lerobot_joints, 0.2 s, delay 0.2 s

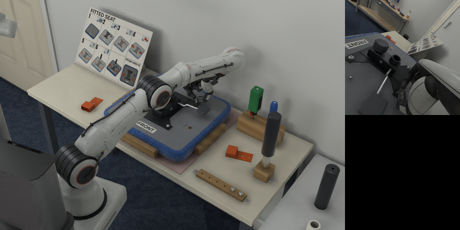R joints 25 62 39 3 110 -142, 738 -166 87, -1 5 -100, 20 98 5, 0, tips 24 53 154, 26 78 156, 9 64 91, -14 59 82, -31 59 74. Torso joints 420. Base. Camera -748 -687 1298, 71 30 -64, 40 -92 0
{"j1.pos": 25.1, "j2.pos": 62.0, "j3.pos": 39.0, "j4.pos": 2.8, "j5.pos": 110.3, "j6.pos": -142.4, "grip.pos": 0, "thumb_x.pos": 24.2, "thumb_y.pos": 53.2, "thumb_z.pos": 154.0, "index_x.pos": 26.1, "index_y.pos": 78.2, "index_z.pos": 156.1, "middle_x.pos": 9.5, "middle_y.pos": 63.6, "middle_z.pos": 91.2, "ring_x.pos": -14.4, "ring_y.pos": 59.2, "ring_z.pos": 81.8, "little_x.pos": -30.8, "little_y.pos": 58.5, "little_z.pos": 74.2, "t1.pos": 419.8, "forward.pos": 0.0, "left.pos": 0.0, "turn_left.pos": 0.0}

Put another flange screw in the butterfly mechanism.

{"j1.pos": 24.8, "j2.pos": 63.1, "j3.pos": 38.2, "j4.pos": 2.6, "j5.pos": 110.1, "j6.pos": -142.0, "grip.pos": 0, "thumb_x.pos": 24.5, "thumb_y.pos": 55.8, "thumb_z.pos": 152.8, "index_x.pos": 26.1, "index_y.pos": 75.4, "index_z.pos": 154.8, "middle_x.pos": 9.4, "middle_y.pos": 62.9, "middle_z.pos": 91.9, "ring_x.pos": -14.7, "ring_y.pos": 59.4, "ring_z.pos": 82.0, "little_x.pos": -30.0, "little_y.pos": 57.8, "little_z.pos": 74.7, "t1.pos": 419.9, "forward.pos": -0.1, "left.pos": 0.0, "turn_left.pos": 0.0}
